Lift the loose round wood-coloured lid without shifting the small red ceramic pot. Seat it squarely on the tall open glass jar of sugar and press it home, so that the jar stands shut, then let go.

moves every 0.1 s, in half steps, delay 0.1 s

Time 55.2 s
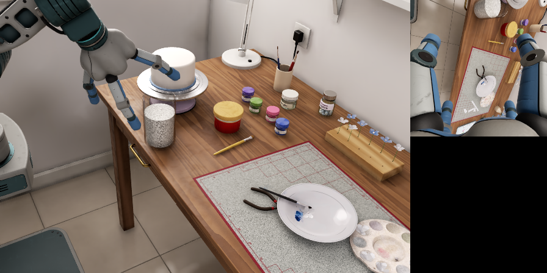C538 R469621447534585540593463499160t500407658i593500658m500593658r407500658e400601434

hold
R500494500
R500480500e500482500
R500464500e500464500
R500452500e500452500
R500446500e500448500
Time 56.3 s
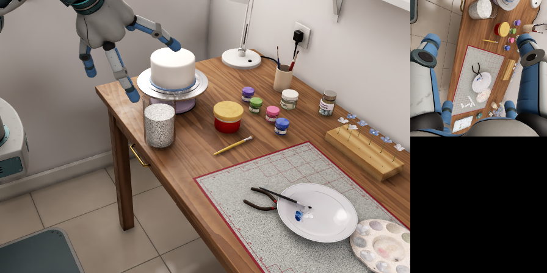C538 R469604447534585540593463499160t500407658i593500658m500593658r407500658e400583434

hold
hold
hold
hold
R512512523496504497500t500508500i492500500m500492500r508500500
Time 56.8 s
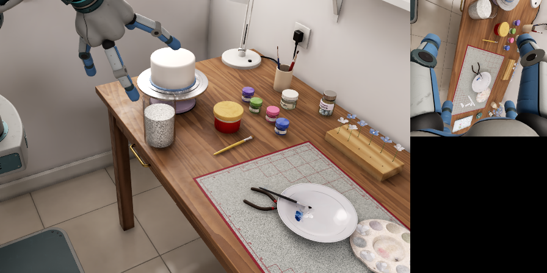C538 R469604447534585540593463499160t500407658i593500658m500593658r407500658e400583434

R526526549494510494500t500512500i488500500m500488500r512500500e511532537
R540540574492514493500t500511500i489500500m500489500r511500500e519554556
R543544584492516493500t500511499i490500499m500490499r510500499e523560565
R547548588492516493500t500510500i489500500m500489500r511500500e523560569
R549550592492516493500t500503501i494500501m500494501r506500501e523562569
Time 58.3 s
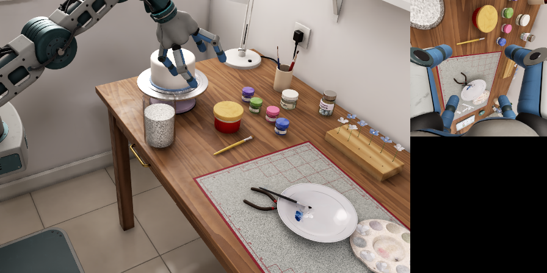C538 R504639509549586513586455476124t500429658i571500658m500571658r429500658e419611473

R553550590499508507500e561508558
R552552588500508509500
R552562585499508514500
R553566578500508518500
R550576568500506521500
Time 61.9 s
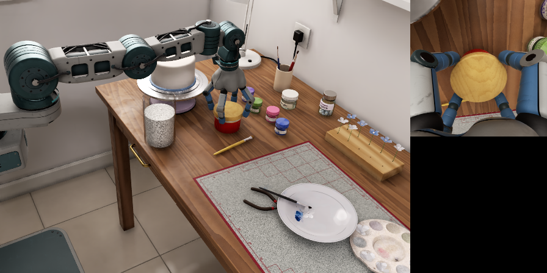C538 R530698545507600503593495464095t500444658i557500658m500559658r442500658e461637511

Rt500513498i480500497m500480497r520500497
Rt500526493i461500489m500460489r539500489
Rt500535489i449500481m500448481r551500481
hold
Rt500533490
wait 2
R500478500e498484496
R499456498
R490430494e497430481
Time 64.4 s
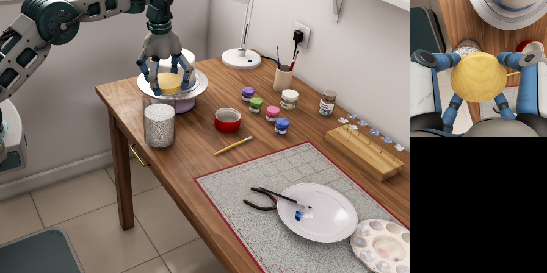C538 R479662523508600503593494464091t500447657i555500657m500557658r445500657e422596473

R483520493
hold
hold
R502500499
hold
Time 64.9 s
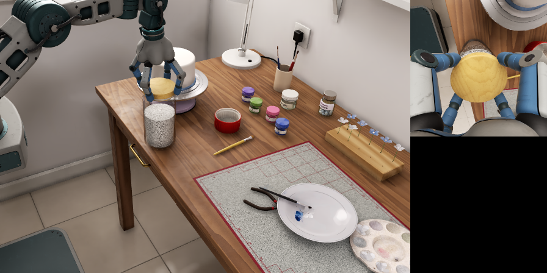C538 R475665522507600503593495464091t500447657i555500657m500557658r445500657e418597471

hold
R500510500
R498520501
R498524501
R497522499
R500520500
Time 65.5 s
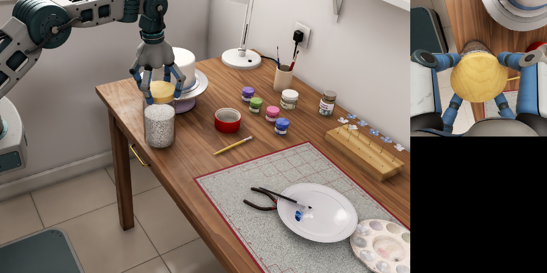C538 R475668522507600503593495464091t500447657i555500657m500557658r445500657e418598471

R500518500
R500518500
R500522500
R500522500
hold
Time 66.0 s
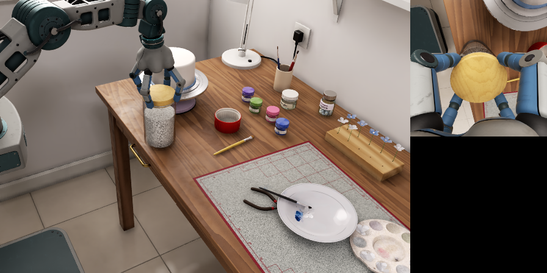C538 R475671522507600503593494464091t500447657i555500657m500557657r445500657e418599471

hold
R500512500t500517496i473500494m500473494r527500494
R500504500t500500501i500500501m500499500r501500500
R500502500t500498500i502500500m500502500r498500500
Rt500496500i504500500m500504500r496500500
Rt500489500i509500500m500509500r491500500
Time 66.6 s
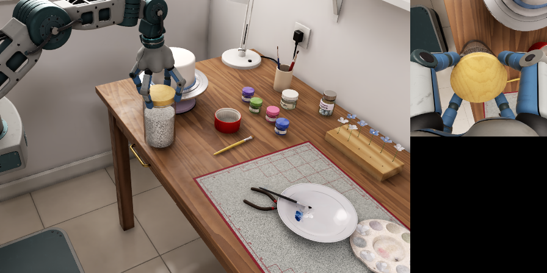C538 R475671522507600503593495464098t500443657i558500658m500560657r442500657e418598471

R500496500t500477500i522500499m500523500r478500500
R500472500m500518500
R500444500503500496500t500488500i513500500r487500500e490484494
R495422496509500491500
R488412490515500485500i501500500
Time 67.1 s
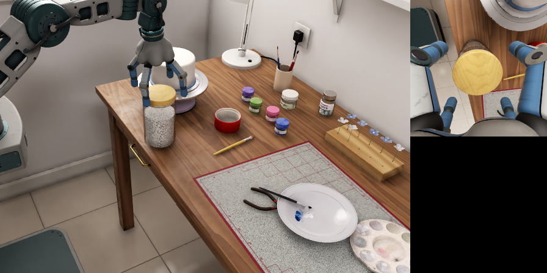C538 R475661522510599506593493464140t500420657i580500658m500579658r421500658e415595469

R483418484521500480500
R481434481524500478500
R478448480524500476500e417448442
R478456480525498475500e417446442
R478462480526498477500e420450443
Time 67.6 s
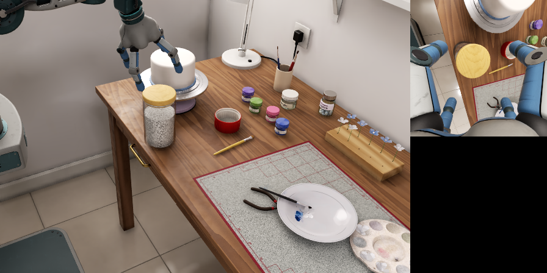C538 R471644518530592526591481462141t500420657i579500657m500580658r420500658e396582455

R477468478524500478500e426458451
R485482485516500487500
R494494494
hold
hold
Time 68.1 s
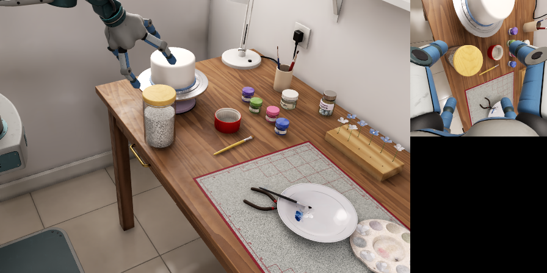C538 R468640515539585536588477460141t500420657i579500657m500580658r420500658e385576448

hold
hold
hold
hold
hold
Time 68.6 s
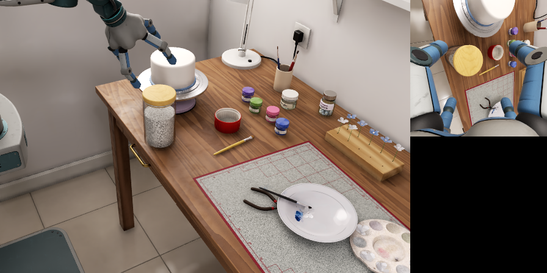C538 R468640515538585536589477460141t500420657i579500657m500580658r420500658e386576448

hold
hold
hold
hold
hold
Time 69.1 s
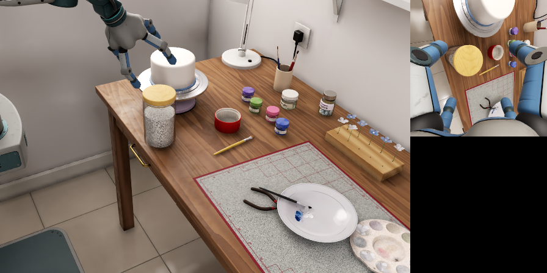C538 R468640515538585536589477460141t500420657i579500657m500580658r420500658e386576448

done
